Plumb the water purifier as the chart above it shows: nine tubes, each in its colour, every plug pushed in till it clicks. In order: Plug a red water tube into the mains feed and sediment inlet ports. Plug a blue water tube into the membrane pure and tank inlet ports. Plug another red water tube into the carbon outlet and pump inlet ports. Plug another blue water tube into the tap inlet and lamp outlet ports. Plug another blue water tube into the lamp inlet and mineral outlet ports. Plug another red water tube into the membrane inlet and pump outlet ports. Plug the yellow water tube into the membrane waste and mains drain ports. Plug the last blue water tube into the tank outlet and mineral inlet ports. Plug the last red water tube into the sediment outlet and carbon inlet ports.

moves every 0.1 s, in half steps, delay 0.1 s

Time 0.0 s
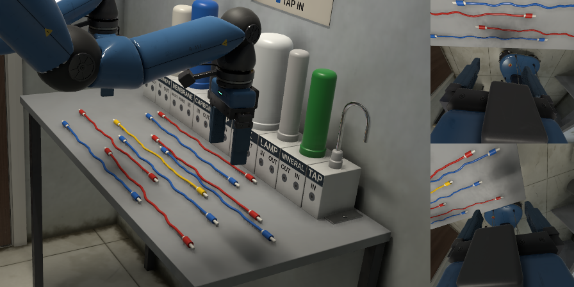C523 R515620525500600500538500407094e450568478 L444620605500600500538500407094e383586559

hold
R500504500 L500506500
R500518500e500518500 L500520500e500518500
R500536500e500536500 L499534498e500536500
R500548500e500544500 L500544500e499544498
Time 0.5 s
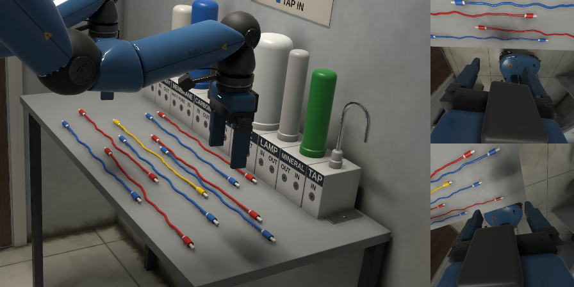C523 R515623525500600500538500407094e450569478 L444623605500600500538500407094e383587559

R500548500e500542500 L500548500e499542498
R500542500e500542500 L500544500e499540498
R498532501e500540500 L500530500e503540501
Re500528500 L500514500e504526502
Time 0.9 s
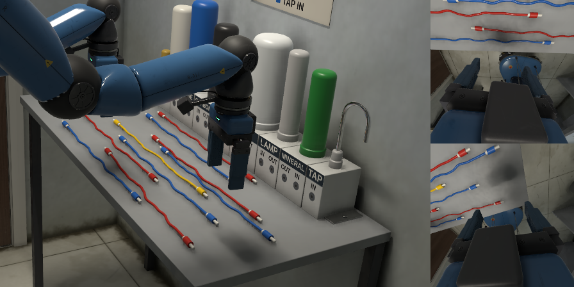C523 R515633525500600500538500407094e450578478 L444633605500600500538500407094e382597559

L500502500
hold
R499500498
hold
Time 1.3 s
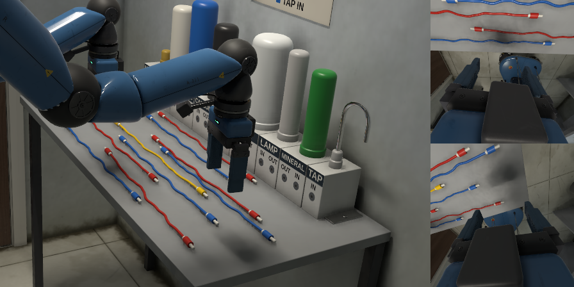C523 R515634525500600500538500407094e450582479 L444634605500600500538500407094e383600559

R501502497500500500460 L499500498500500500460
R498504488499506498460 L502502492502492499460
R495506475501516497460 L506506483502484499460
R491508452500528496500 L508510470503472498500
R489512432498538492460 L512512456506462494460
